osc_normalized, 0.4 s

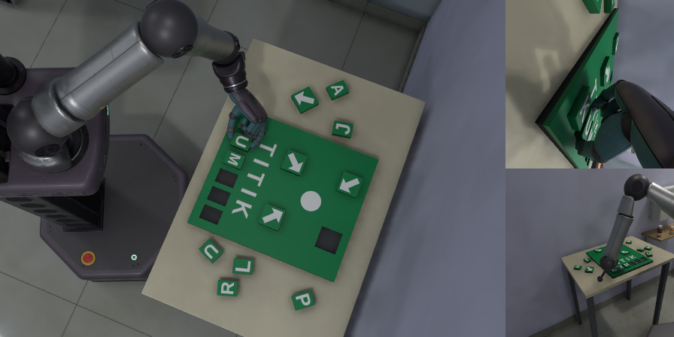R 460 54 26, -32 -70 -64, 92 -40 -2, 28, tips 13 17 124, 14 75 125, 7 45 62, -10 43 56, -22 42 51. Base. Camera 479 -350 1395, 0 23 -97, 100 -2 0

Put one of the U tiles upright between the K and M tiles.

[-0.009, -0.003, -0.019, 0.000, 0.000, 0.000, 0.73, 0.000, 0.000, 0.000, 0.000, 0.000, 0.000, 0.000, 0.000, 0.000, 0.000, 0.000, 0.000, 0.000, 0.000, 0.000, 0.000, 0.000, 0.000]
